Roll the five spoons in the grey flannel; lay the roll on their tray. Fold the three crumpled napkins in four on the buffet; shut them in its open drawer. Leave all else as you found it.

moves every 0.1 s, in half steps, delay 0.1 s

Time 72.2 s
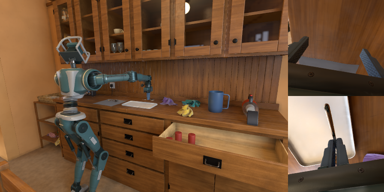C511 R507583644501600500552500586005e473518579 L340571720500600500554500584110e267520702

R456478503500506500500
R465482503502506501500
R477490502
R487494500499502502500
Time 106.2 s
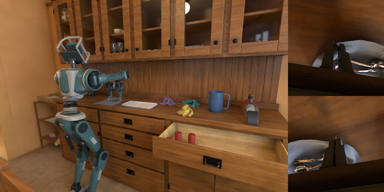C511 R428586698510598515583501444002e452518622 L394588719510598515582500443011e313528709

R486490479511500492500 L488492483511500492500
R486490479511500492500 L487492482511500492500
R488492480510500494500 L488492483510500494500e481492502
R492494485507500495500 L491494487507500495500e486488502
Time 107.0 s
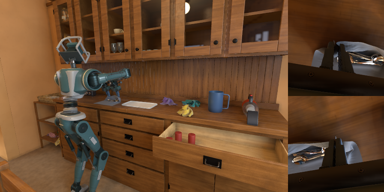C511 R423583691519594528583500444002e456513617 L390585713519594528582500443011e306526710

hold
hold
R497500496501500498500 L497500496501500498500
R496502491504500497500 L495502493504500496500
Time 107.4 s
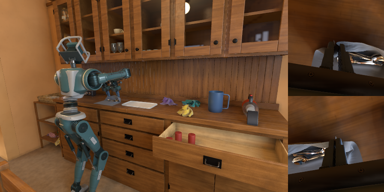C511 R423583691519594528583500444002e456513617 L390585713519594528582500443011e306526710

R493504487507500495500 L490504488509500496500
R490504484510500494500 L489506486510500494500
R489506481510500494500 L488506483510500494500
R489506481510502494500 L487506482510500494500
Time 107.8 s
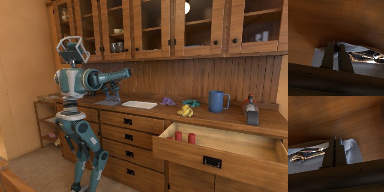C511 R422584688523591534583500444002e457513616 L388586710523591533582500443011e303527710

R488506483511502492500 L487506482510498494500
R488506483509500491500 L488506483511498492500
R488508483508500493500 L489508486510500494500
R490510484510500494500 L489510486510500494500
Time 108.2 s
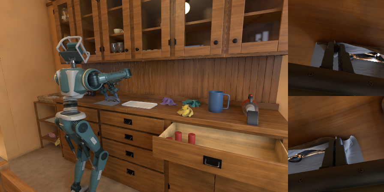C511 R419585685528587540582500443002e457513615 L385587706528587541583500444011e300529710

R490514484510500494500e499502502 L489512486510500494500
R490514484510500494500 L489512486510500494500
R491512487508500493500 L488514485509500496500
R492514485507500495500 L489514486509500496500
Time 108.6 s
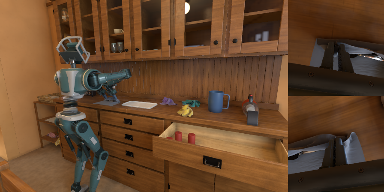C511 R417588681532583546582500443002e457514616 L383589703532582547583500444011e299531710

R492516485507500495500 L491514487507500495500
R491516487507500495500 L491512487507500495500
R492518489506500496500 L491514487506500496500
R492518489505500498500 L493514487504500496500
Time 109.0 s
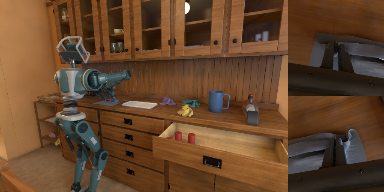C511 R415591678535579551582500443002e456517617 L381592700535578552583500444011e298534709

R496516491504500497500 L496512491504500497500
R496512494 L496510496
hold
hold
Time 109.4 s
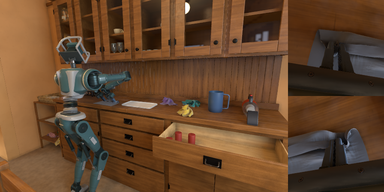C511 R414594676536577553582500443002e456520618 L380594699536577553583500444010e298537709

hold
hold
R505502498500500500510 L496500503500500500510
R509500496500500500520 L493500505500500500515
R510500494 L493500505
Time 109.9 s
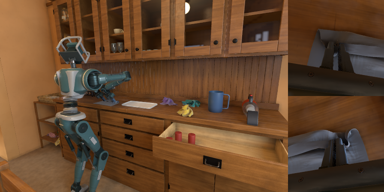C511 R414594676537577553582500443007e456520618 L379594699536577553583500444012e297537709

R510500494500500500515 L493498505500500500513
R510500494 L493498505
R510500494500500500509 L493500505500500500508
R509500496 L493500505
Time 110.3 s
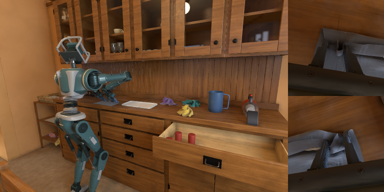C511 R416594675536577553582500443031e457520616 L378594700536577553583500444034e295536709

R509500496e502490496 L493500505
Re501492498
hold
hold
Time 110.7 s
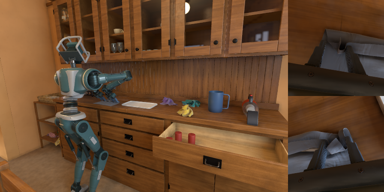C511 R418593674537577553582500443040e458518614 L376594701536577553583500444042e293536709

hold
hold
hold
R498496499 L498496499
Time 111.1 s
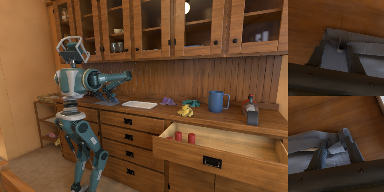C511 R418594674536577553582500443040e458518614 L376594701536577553583500444042e293536709

R497490496 L497490496
R496484494 L496484496
R495480493 L495480493
R495478493 L495480493
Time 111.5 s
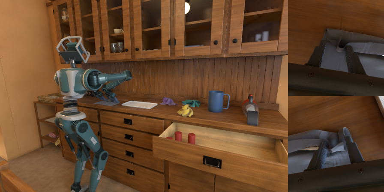C511 R417592673536577553582500443040e459518614 L376592700536577553583500444042e293535709

R495478493 L495480493
R496484494 L496482494
R497488496 L497488496
L499494497
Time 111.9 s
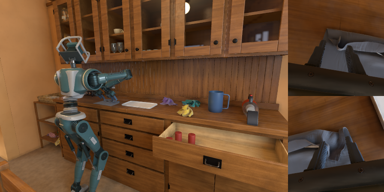C511 R416587672536577553582500443040e459515613 L375588699536577553583500444042e292533709

R500498500
hold
hold
hold
R501500498498504504535 L502500501499500502508
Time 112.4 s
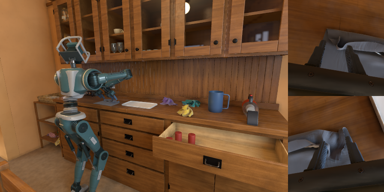C511 R416587671536577553582500443040e459515613 L375587698536577553583500444042e292533709

R503500499496508507500 L506500501496500503500
R506498501496514512500 L511498501493500505500
R509498500496520516500 L515496501490502506500e516482504
R509498500495524520500e508500488 L518494500487502507500
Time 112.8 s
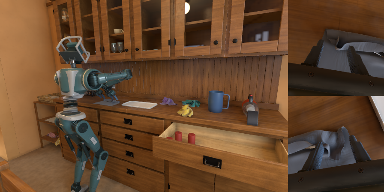C511 R417586671536579549579503438059e460515612 L376587699534579551583500444050e294532710

R509498500492526521500e507498490 L519494498487500509500
R509496500492528521500e507500490 L521494499487500509500
R509496500494526521500e509506487 L520494501487500509500
R509496500493526523500e510506485 L520494501487500509500
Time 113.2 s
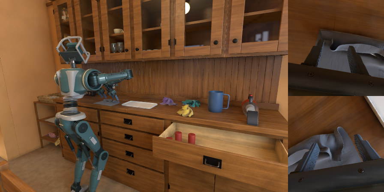C511 R419586671532587539564510424075e461515610 L380586699529585543583500444050e298529710

R509496500493526523500e510504485 L521494499487500509500
R507496499494528521500e508504488 L521494499486500511500
R507496499494528521500 L520494501486500511500
R509498500492528521500 L520494501487500509500
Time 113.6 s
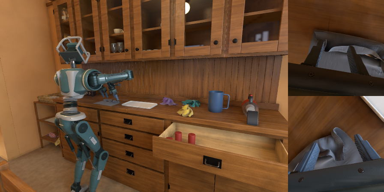C511 R421585671523593529545516412075e463516607 L384585699523591534583500444050e303527710

R509498500492528521500 L519494498485500508500
R507498499494528517500 L519496498484500510500
R506500501494532513500 L519502498484502510500
R506500501493532510500 L519506498484502510500
